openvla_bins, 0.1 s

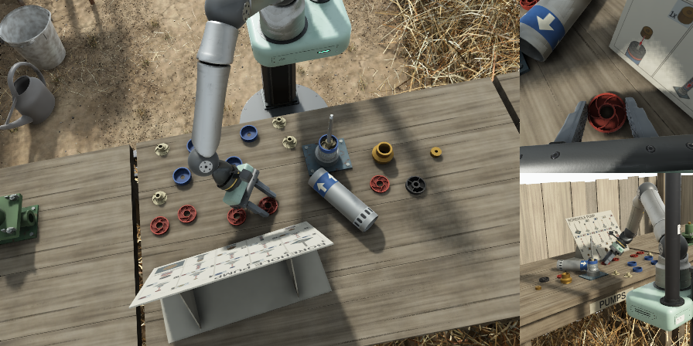R 20 84 1197, 72 51 48, -34 85 -40, 49. Base. Camera 1124, -8 -45 -89

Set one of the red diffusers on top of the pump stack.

128 126 124 128 128 128 78 128 128 128
